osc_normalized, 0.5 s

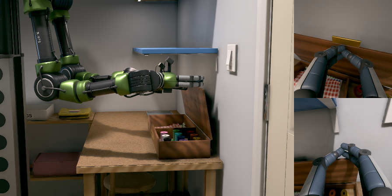R 663 -297 282, 100 -1 -3, -1 -100 -1, 0, tips 0 -5 144, 12 3 147, -12 4 146. L 650 -78 241, 96 23 -14, 24 -97 0, 0, tips 0 5 144, 12 -3 146, -12 -4 146. Base. Camera 353 -1629 410, 9 99 -14, 100 -9 -1

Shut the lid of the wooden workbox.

[-0.158, -0.003, 0.067, 0.000, 0.000, 0.000, 1.00, 0.000, 0.000, 0.000, 0.000, 0.000, 0.000, 0.000, 0.000, 0.000, -0.086, -0.011, -0.013, 0.010, 0.027, -0.007, 1.00, 0.000, 0.000, 0.000, 0.000, 0.000, 0.000, 0.000, 0.000, 0.000, 0.000, 0.000, 0.000]
